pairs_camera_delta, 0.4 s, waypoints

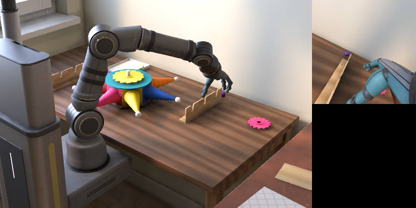R 206 -42 1678, -13 78 61, 86 -23 47, 81, tips 12 -10 103, 20 89 104, 5 90 105. Base. Camera 844, 1 -89 -46

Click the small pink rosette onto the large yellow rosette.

position x=+153 y=+82 z=-23 rotation rx=-12.1 ry=+21.4 rz=+5.2 thumb thumb_x=+0 thumb_y=+0 thumb_z=+0 index index_x=+0 index_y=+0 index_z=+0 middle middle_x=+0 middle_y=+0 middle_z=+0 | base forward=+0 left=+0 turn_left=+0.0
